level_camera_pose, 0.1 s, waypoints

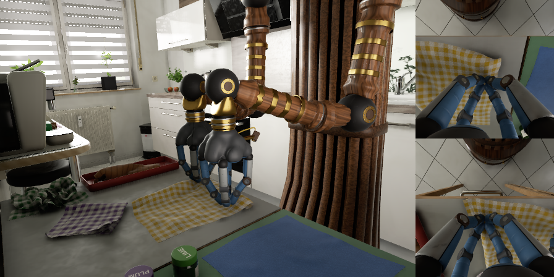R -46 314 865, 0 100 0, -15 0 -99, 6, tips 0 -13 180, 13 0 179, 0 13 180, -13 0 180. L 32 309 676, 0 100 0, 99 0 -14, 6, tips 0 12 179, 13 0 179, 0 -13 179, -13 0 179. Base. Camera 1100, -1 22 98, 100 5 0
R488579466500600500485500401006t500500500i500500500m500500500r500500500 L508577419500600500599500486006t500500500i500500500m500500500r500500500 B500500500

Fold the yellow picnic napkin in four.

R488580466500600500486500401004i498500499m501498499r501500499 L508579419500600500599500486004t500500499i499500499m500500499r501500500
